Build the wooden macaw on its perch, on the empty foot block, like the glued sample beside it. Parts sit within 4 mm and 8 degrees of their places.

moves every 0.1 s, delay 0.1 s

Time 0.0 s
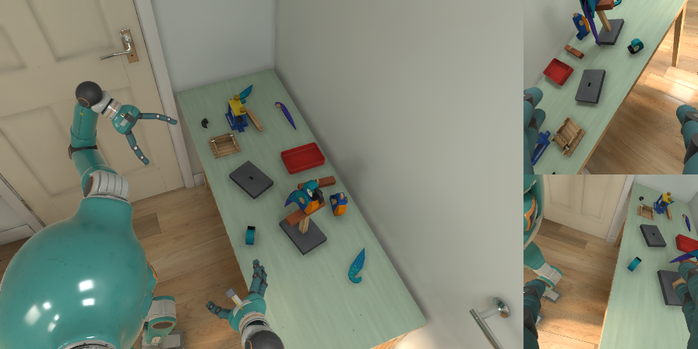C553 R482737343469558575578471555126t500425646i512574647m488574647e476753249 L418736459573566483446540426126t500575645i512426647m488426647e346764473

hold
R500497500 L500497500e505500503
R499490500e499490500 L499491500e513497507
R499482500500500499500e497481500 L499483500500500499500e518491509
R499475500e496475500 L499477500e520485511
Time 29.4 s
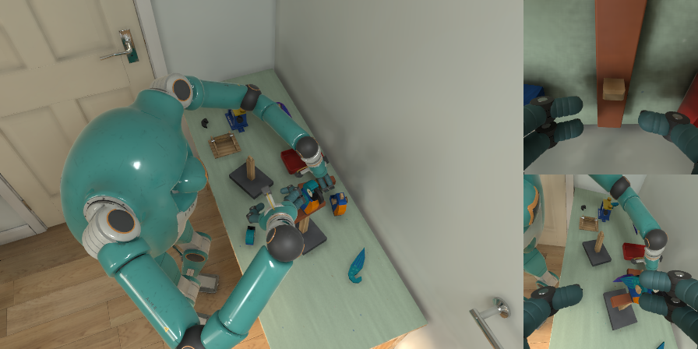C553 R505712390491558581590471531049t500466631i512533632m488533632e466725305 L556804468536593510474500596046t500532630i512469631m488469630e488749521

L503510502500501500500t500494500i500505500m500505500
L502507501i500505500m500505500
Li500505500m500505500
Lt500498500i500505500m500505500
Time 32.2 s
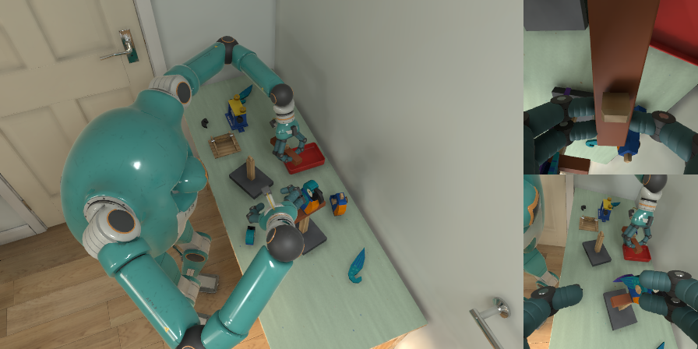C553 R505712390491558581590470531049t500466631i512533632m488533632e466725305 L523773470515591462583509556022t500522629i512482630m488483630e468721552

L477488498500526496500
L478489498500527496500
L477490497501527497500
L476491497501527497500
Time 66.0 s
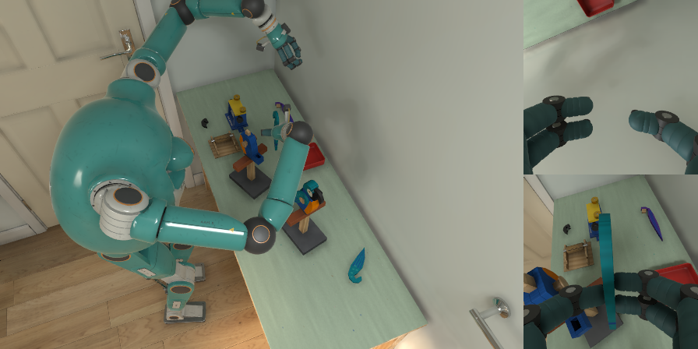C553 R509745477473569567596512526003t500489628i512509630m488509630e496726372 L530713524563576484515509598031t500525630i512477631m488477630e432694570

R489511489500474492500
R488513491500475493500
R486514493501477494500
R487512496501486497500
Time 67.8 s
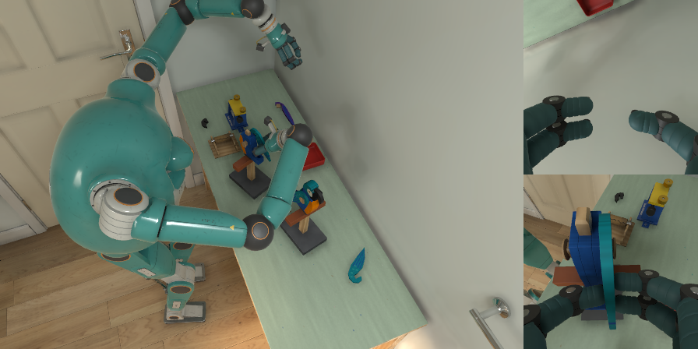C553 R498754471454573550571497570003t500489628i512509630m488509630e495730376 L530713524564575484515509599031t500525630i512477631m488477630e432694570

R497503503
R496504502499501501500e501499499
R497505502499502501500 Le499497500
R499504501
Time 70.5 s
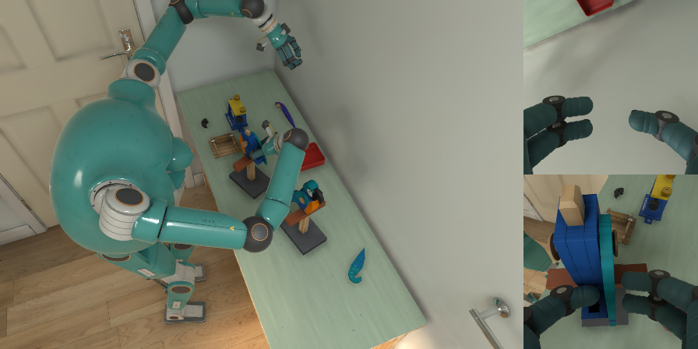C553 R496760473453573550573500568019t500481629i512517630m488517631e494732376 L530713524564575484515509599031t500525630i512477631m488477630e431693570

R506490493500500499500 L496529507512505500500t500511504i500485509m500485509
R511482487501501497500 L494542510517508501500t500514510i500485511m500485511
R516475481501502494500 L493550512521510503500t500510510
R520468474503504488500 L493554513523512506500i500496504m500496504
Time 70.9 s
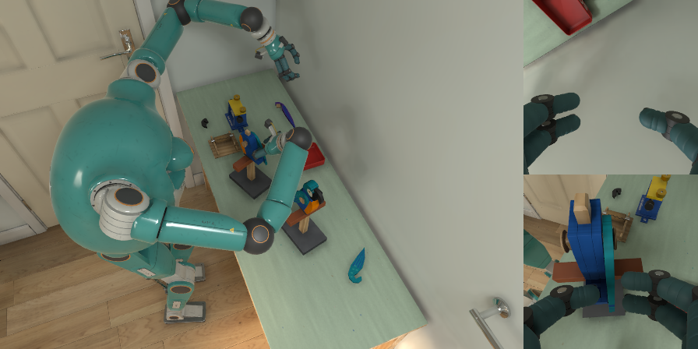C553 R500754469457574551574497567019t500481629i512517630m488517631e495730374 L528727528562578494524489597058t500537637i512462640m488462640e429695571

R521464467504506482500 L494555514522513509500
R521465462504508478500 L494555514520514512500t500501501
R521468459503510477500 L494554515517515515500t500500499e512514497
R521472457501512478500 L495553516513516517500t500500499
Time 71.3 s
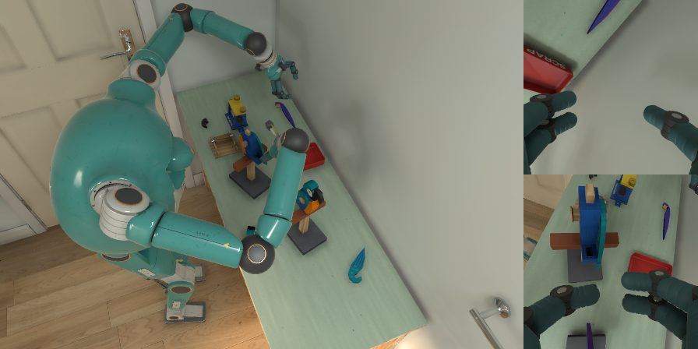C553 R509740454485580558576471559019t500481629i512517630m488517631e495722357 L525752534551586508546465581064t500541641i512460642m488460642e431701571

R521475456500513479500 L497551516509517519500t500501500
R521477456498514481500 L498551517505517520500
R522478456495515482500 L499550517502517520500
R524479456493514485500 L500548517499516520500
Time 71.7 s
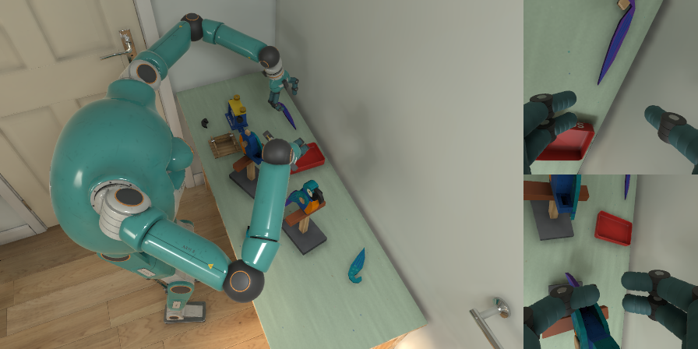C553 R520729434522580556574448544019t500481629i512517630m488517631e489714337 L523775541527596508574474561065t500542641i512460642m488460642e438709569

R526480457491513487500e487476479 L501545516497515519500
R528481457490512490500e489476485 L502539512497513515500
R529481458490511492500 L502531509497510511500
R530483458492508495500 L501522506498505506500
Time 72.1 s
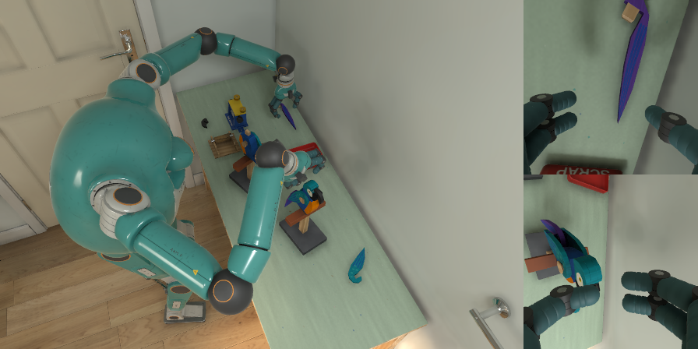C553 R532720415547580539571440537019t500481629i512517630m488517631e483704328 L523794547503600501590497544065t500542641i512460642m488460642e448719562

R531484460495504498500 L500514502
R527487466497502499500 L500507501
R520492474 L500502500
R511496486
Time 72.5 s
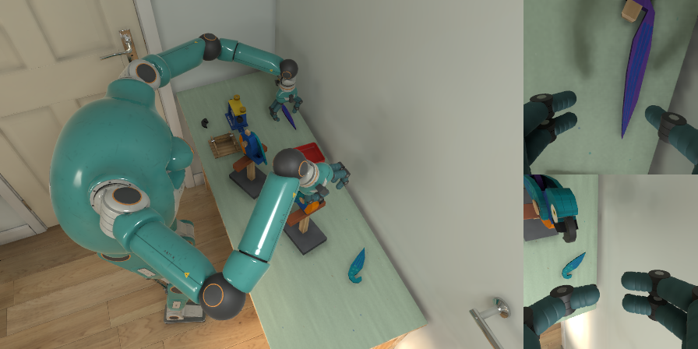C553 R544714398551580530571440537019t500481629i512517630m488517631e479699324 L524799548500600500591500542065t500542641i512460642m488460642e451723559

R504499495
hold
hold
R499500501
hold
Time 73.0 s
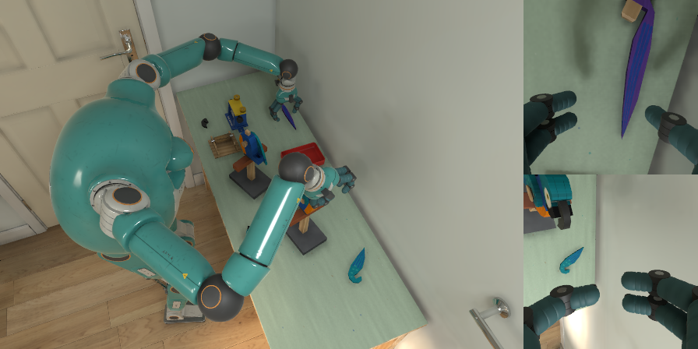C553 R546713396552580530571440537019t500481629i512517630m488517631e479699323 L524799548500600500591500542065t500542641i512460642m488460642e451723559

hold
hold
L501507502500501500500
L503513504500502500500
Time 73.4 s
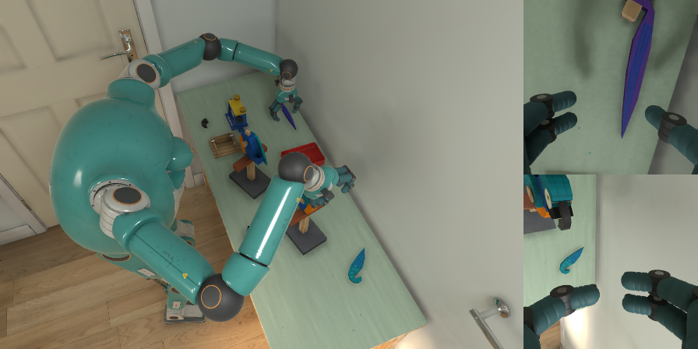C553 R546713396552580530571440537019t500481629i512517630m488517631e479699323 L524799548500600500591500542065t500542641i512460642m488460642e451723559

L503514504
L502511503501501500500
L501511502
L500511500
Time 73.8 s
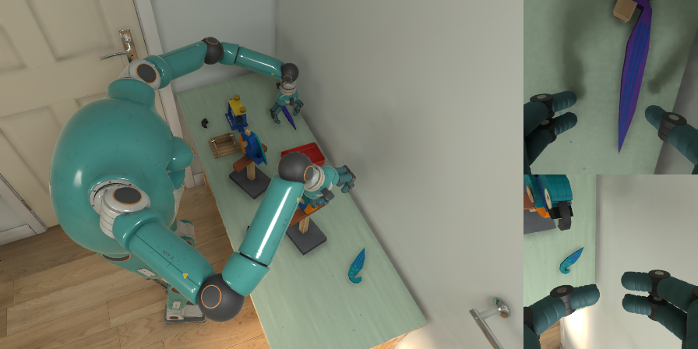C553 R546713396552580530571440537019t500481629i512517630m488517631e479699323 L525805549500600500592500540065t500542641i512460642m488460642e452726557

L500509500
L500505500
L498502499
L496502498
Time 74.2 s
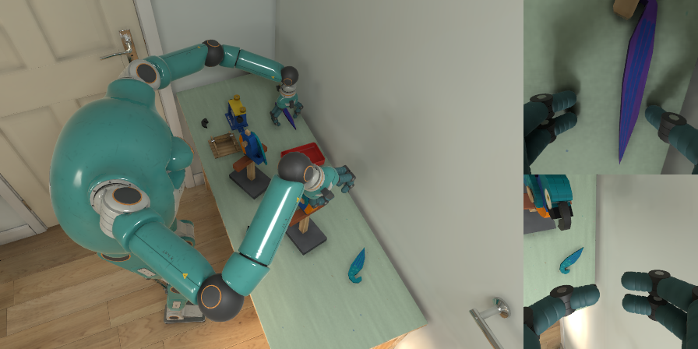C553 R546713396552580530571440537019t500481629i512517630m488517631e479699323 L525808549500600500592500540065t500542641i512460642m488460642e453727556

L494502497
L492501496i500499500m500498501
L491501496m500497501
L492501497i500498500
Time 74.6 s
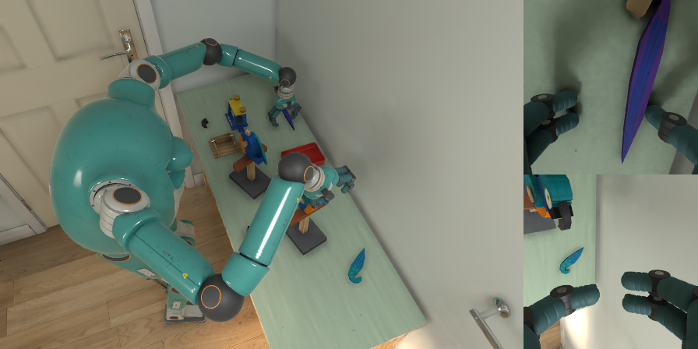C553 R546713396552580530571440537019t500481629i512517630m488517631e479699323 L522808548500600500592500540064t500542641i512460642m488461642e450727558

L493501497i500499500m500496501
L495501498
L499499500
L504497502t500498497i500504494m500501494
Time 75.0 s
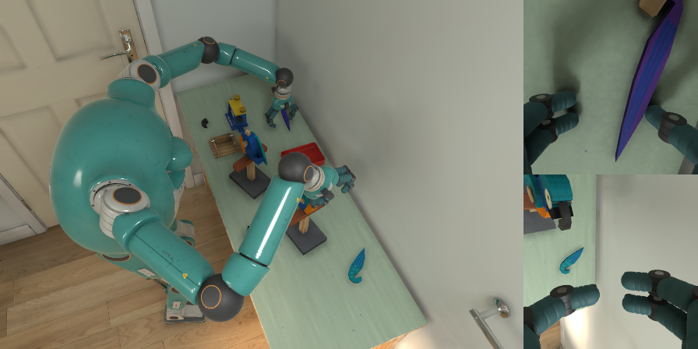C553 R546713396552580530571440537019t500481629i512517630m488517631e479699323 L520808547500600500592500540065t500542641i512459642m488461642e449726559

L507494503t500492492i500512488m500511488
L509491503t500488489i500512490m500512490
L508491504i500510494m500511494
L507493504i500502498m500502498
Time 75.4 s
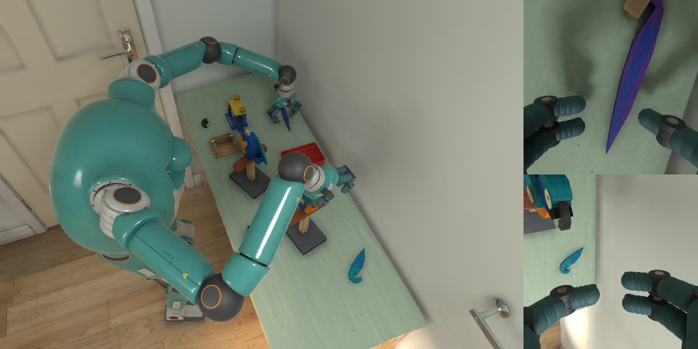C553 R546713396552580530571440537019t500481629i512517630m488517631e479699323 L523805548500600500592500540044t500532632i512471631m488470632e451726558

L505495503t500498499i500503500m500504500
L504497501t500497500i500502500m500502500
L502498500t500504503i500504499m500504499
Lt500498500i500501500m500501500
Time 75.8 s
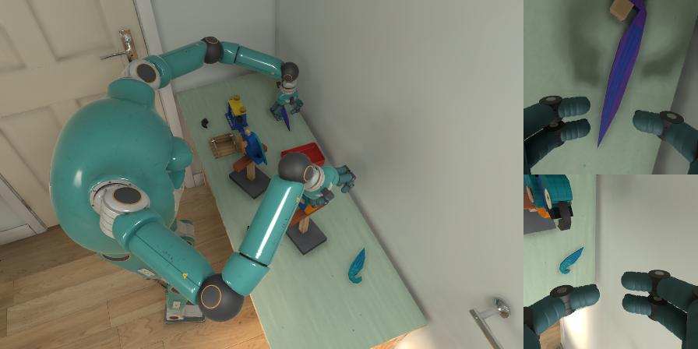C553 R546713396552580530571440537019t500481629i512517630m488517631e479699323 L525803549500600500592500540036t500528630i512475631m488475631e452725557

hold
hold
hold
L500507501499505500500
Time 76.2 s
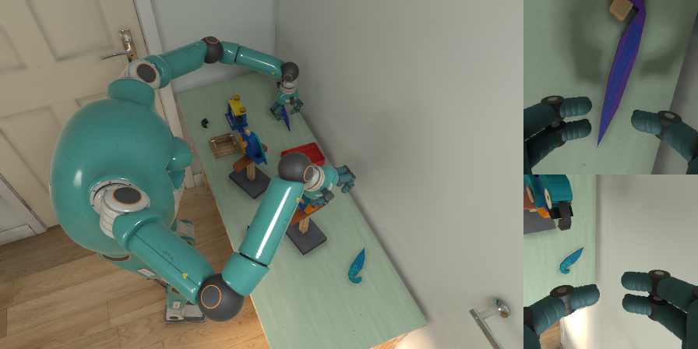C553 R546713396552580530571440537019t500481629i512517630m488517631e479699323 L525803549500600500592500540034t500527630i512476631m488475631e452725557

L500514502499510500500t500496500i500504500m500504500
L500516501500510500500
L500514501500508500500t500496500i500505500m500505500
L500511501500505500500t500497500i500505500m500505500
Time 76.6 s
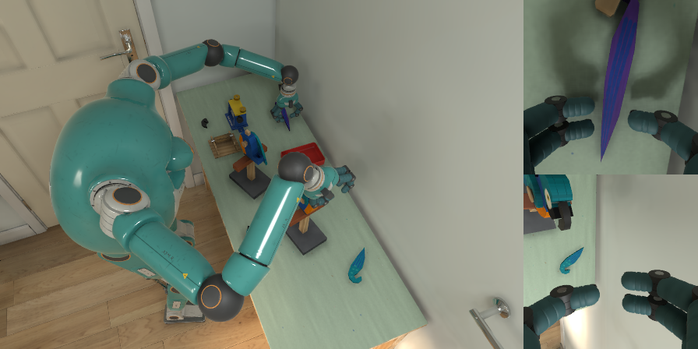C553 R546713396552580530571440537019t500481629i512517630m488517631e479699323 L525809550500600500596500527026t500523630i512479631m488479631e453728556

L500507500t500497500i500505500m500505500
L500503500t500497500i500505500m500505500
Lt500496500i500505500m500505500
Lt500496500i500505500m500505500
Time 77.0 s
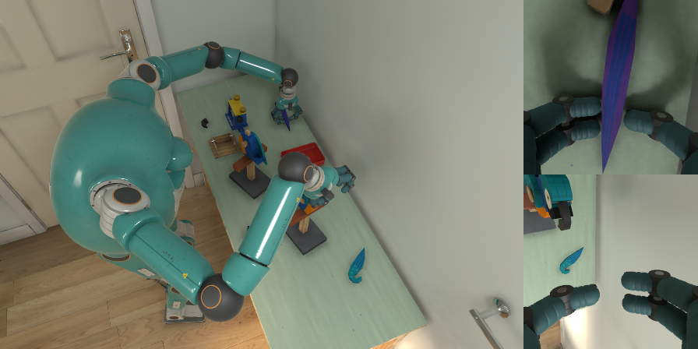C553 R546713396552580530571440537019t500481629i512517630m488517631e479699323 L525811550500600500597500525018t500520630i512484631m488484631e453729555

Lt500496500i500505500m500505500
Lt500500499i500501499m500501499
Lt500496497i500503498m500503498
Lt500491494i500507496m500506496
Lt500489493i500509495m500509495
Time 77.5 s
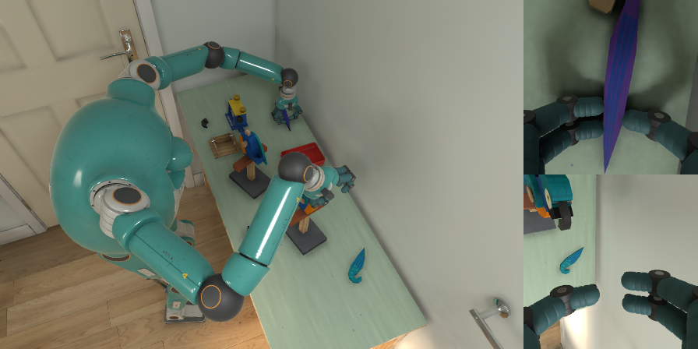C553 R546713396552580530571440537019t500481629i512517630m488517631e479699323 L525811550500600500597500525014t500518630i512487631m488487631e453729555

L500499500t500490494
L500494500t500489495i500510496m500509496
L501487499
L501481492t500489494
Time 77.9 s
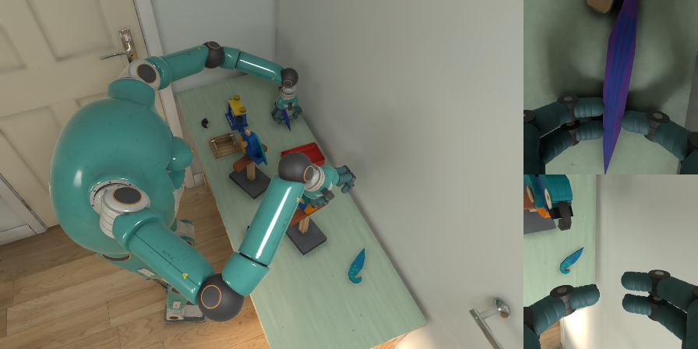C553 R546713396552580530571440537019t500481629i512517630m488517631e479699323 L525810550500600500597500525012t500517629i512487630m488488630e453728556

L501478481500501500500i500510495
L502474467499505501500
L503471456498510502500
L503469450497515502500
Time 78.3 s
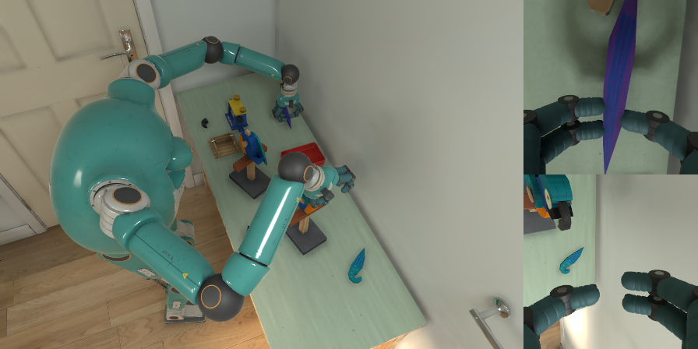C553 R546713396552580530571440537019t500481629i512517630m488517631e479699323 L525800542500600499598500522012t500517629i512488631m488488630e453724557

L503468449496518502500
L502468449495519502500
L501468450495520501500
L500469450495520500500
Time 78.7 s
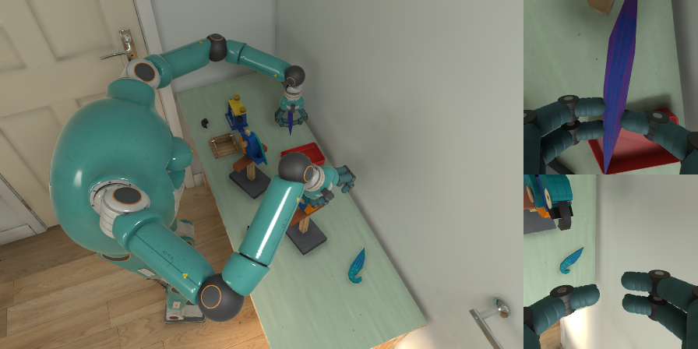C553 R546713396552580530571440537019t500481629i512517630m488517631e479699323 L526786520497600495600503496012t500517629i512488631m488488630e459720554

L500468450495519498500
L499468450494519497500
L498467450494518495500
L497467450495517493500
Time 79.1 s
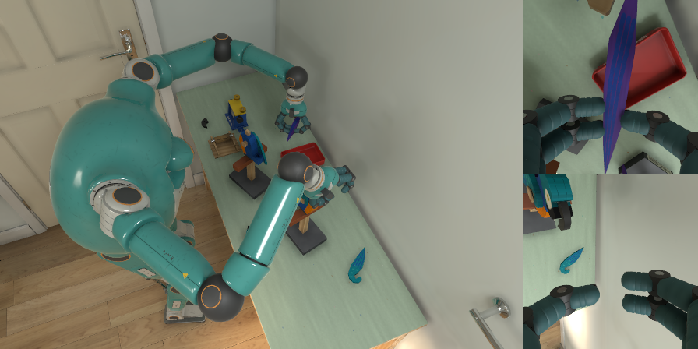C553 R546713396552580530571440537019t500481629i512517630m488517631e479699323 L525771498497599488594499466012t500517629i512488631m488488630e465716548

L497467451495515492500
L496467451495514491500
L495466451496513490500
L495465451497511488500
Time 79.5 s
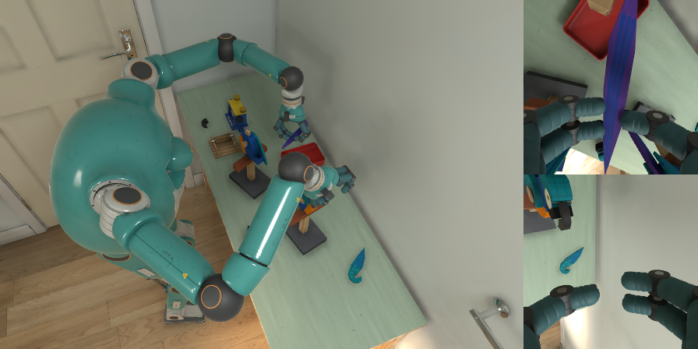C553 R546713396552580530571440537019t500481629i512517630m488517631e479699323 L523757476506598481582485445012t500517629i512488631m488488630e470712543

L494465452498509487500
L492465453499508486500
L491464453499507485500
L490464453500506485500
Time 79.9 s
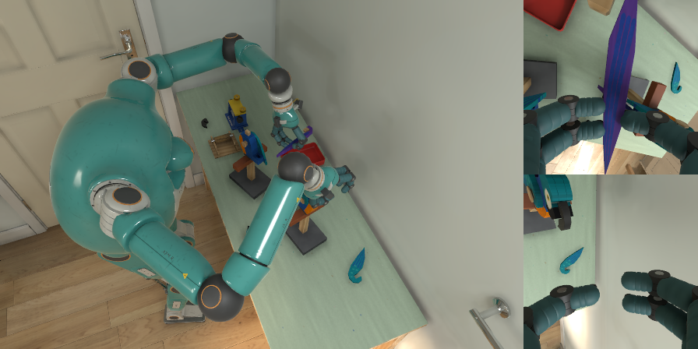C553 R546713396552580530571440537019t500481629i512517630m488517631e479699323 L520741455521595476568468434012t500517629i512488631m488488630e476706534

L488464453501504485500
L487463454502503486500
L486463457502502487500
L487468463502501489500
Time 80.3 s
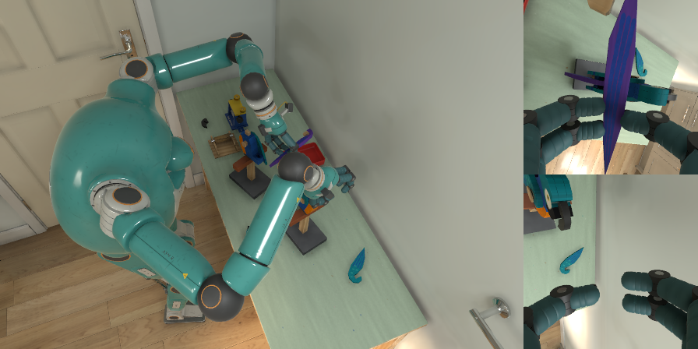C553 R546713396552580530571440537019t500481629i512517630m488517631e479699323 L515725434541588475555455429012t500517629i512488631m488488630e482696520

L488474471501501491500
L493485484t500489494i500510494
L498495495500500499500
hold
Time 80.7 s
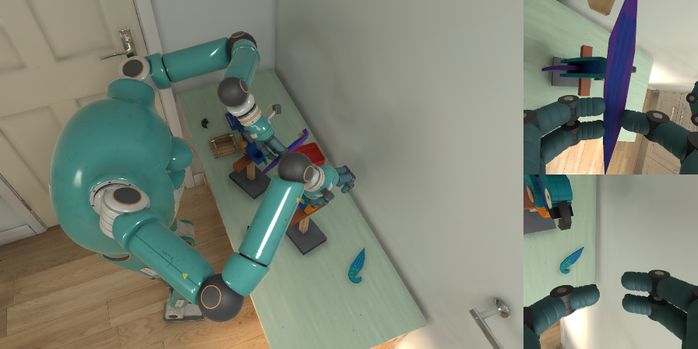C553 R546713396552580530571440537019t500481629i512517630m488517631e479699323 L510714422551583477548450428012t500517629i512488631m488488630e484687508

hold
hold
B499498507
B497493521
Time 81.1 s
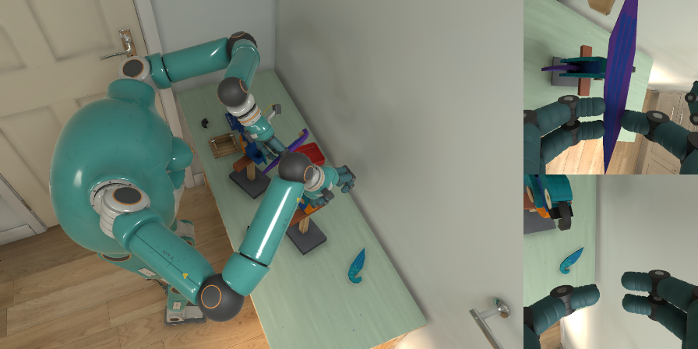C553 R546713396552580530571440537019t500481629i512517630m488517631e479699323 L510714422551583477548450428012t500517629i512488630m488488630e484687508

B494488536
B492483548
B491479558
L500500499501500500500 B491477566
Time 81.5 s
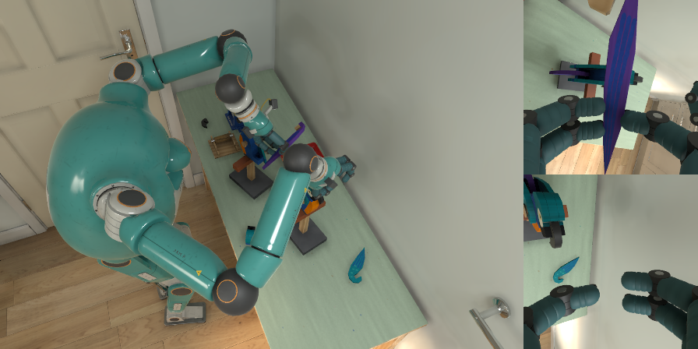C553 R548713406548580535567440544019t500481629i512517630m488517631e488699326 L509714428553583482555450433012t500517629i512488630m488488630e475687511

B491475570
B490475571
B490476569
B491478565
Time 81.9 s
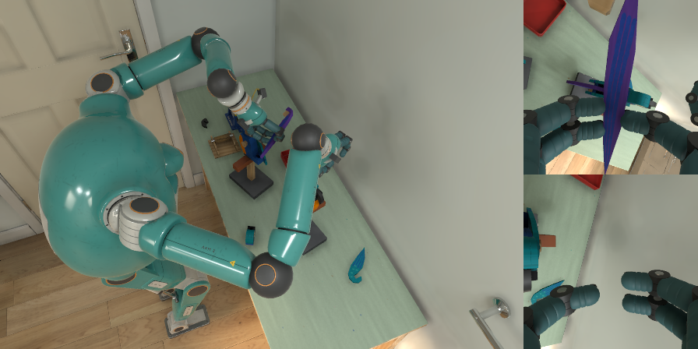C553 R548713426540580544556440557019t500481629i512517630m488517631e506699336 L506714440556583494568450446012t500517629i512488630m488488630e454687514

B492480557
B494484546
B495489533
B497494519
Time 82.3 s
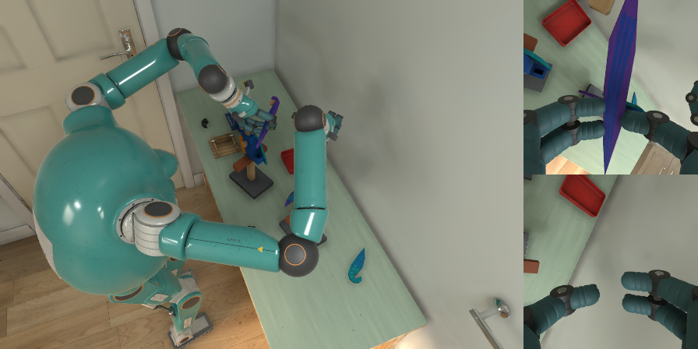C553 R544713443531580551545440566019t500481629i512517630m488517631e519699347 L501714449556583504576450458012t500517629i512488630m488488630e437687513

hold
hold
hold
hold
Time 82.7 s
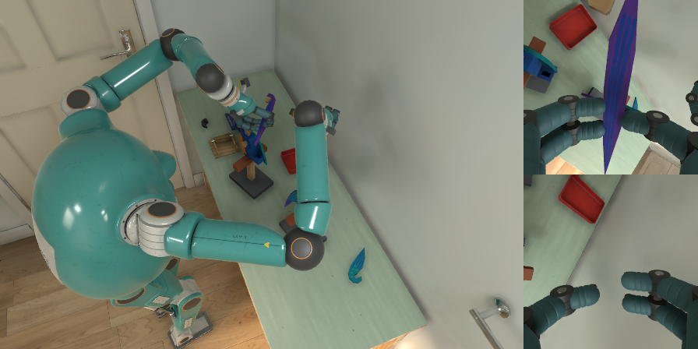C553 R543713447530580552543440568019t500481629i512517630m488517631e521699349 L499714451556583506578450461012t500517629i512488630m488488630e434687512

hold
hold
Li500511493
hold
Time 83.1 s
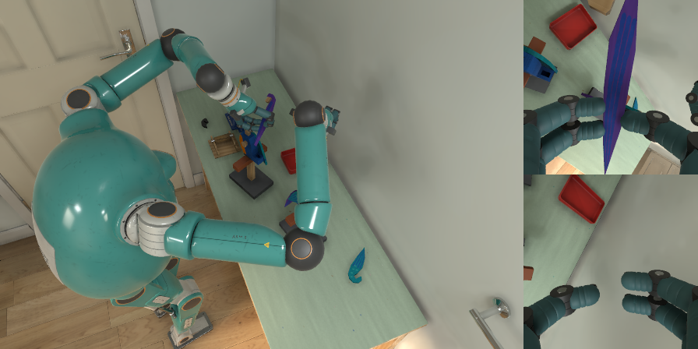C553 R543713446530580552543440568019t500481629i512517630m488517631e521699349 L499714451556583506578450461012t500517629i512488630m488488630e434687512

hold
L501513496503500497500
L503528492507500494500
L505541490512500490500
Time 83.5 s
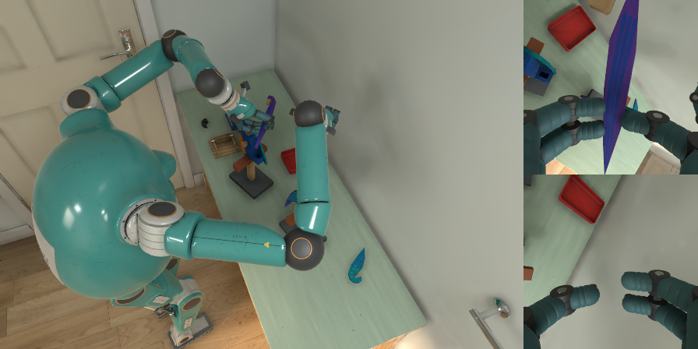C553 R543713446530580552543440568019t500481629i512517630m488517631e521699349 L500718450558581508576449459012t500517629i512488630m488488630e434688512

L506548491516499487500
L506549492518498486500
L507546494519497486500e520511471
L507542496520496486500e521499463
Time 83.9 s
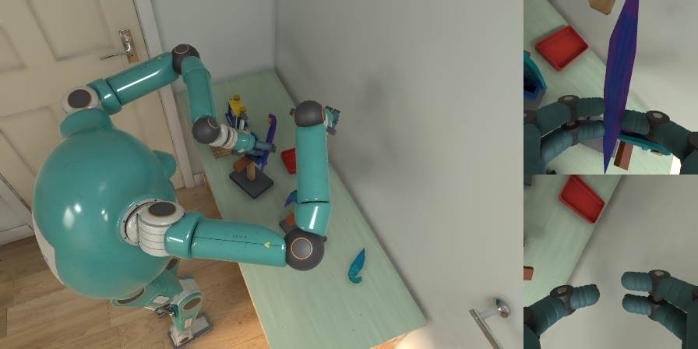C553 R543713446530580552543440568019t500481629i512517630m488517631e521699349 L503738447572564528567447448012t500517629i512488630m488488630e441695505

L507539497521495486500e523496452
L507538499521494487500e522501444
L507539500521493489500e519510440
L506538502521492489500e514519437
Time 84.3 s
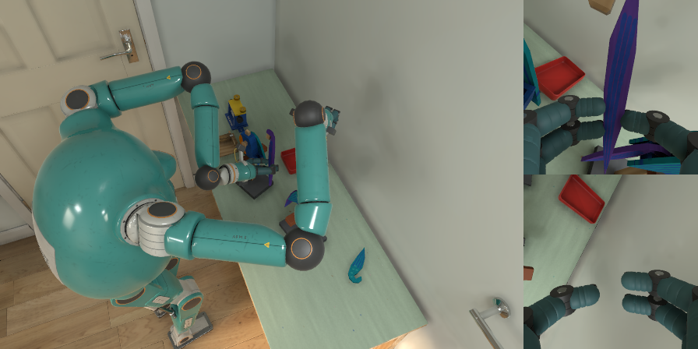C553 R543713446530580552543440568019t500481629i512517630m488517631e521699349 L506755447579535550561452437012t500517629i512488630m488488630e450696485

L505540504521491490500e508530438
L503541507520491491500e501538443
L500540510517492492500e496544457
L495530512510495496500
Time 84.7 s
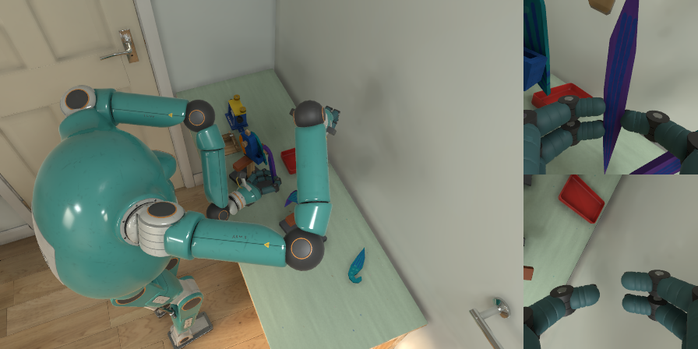C553 R543713446530580552543440568019t500481629i512517630m488517631e521699349 L508772449575504566562462432012t500517629i512488630m488488630e454708459

L491520513
L491510513
L492506509
L495503504
